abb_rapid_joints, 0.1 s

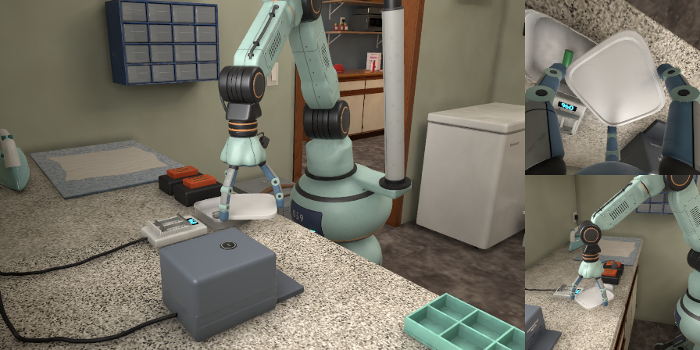R joints -26 16 103 -5 53 -56, 408 206 65, 0 0 -100, 8 100 0, 139, tips 0 -78 148, 66 38 148, -68 38 147. Torso joints 236. Camera 883 924 399, -56 -77 -30, -81 59 0
MoveAbsJ [-26.4,15.8,102.7,-4.8,53.1,-56.4], vmax, fine, tool0;
g_MoveTo 139.2;
Set_thumb [0.0,-78.2,147.6];
Set_index [66.4,38.1,147.6];
Set_middle [-68.1,38.3,147.0];
Set_torso [236.5];

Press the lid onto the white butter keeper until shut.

MoveAbsJ [-23.0,14.7,104.2,-4.9,52.6,-73.2], vmax, fine, tool0;
g_MoveTo 124.4;
Set_thumb [0.0,-72.0,149.3];
Set_index [59.5,34.2,149.6];
Set_middle [-58.8,32.0,150.0];
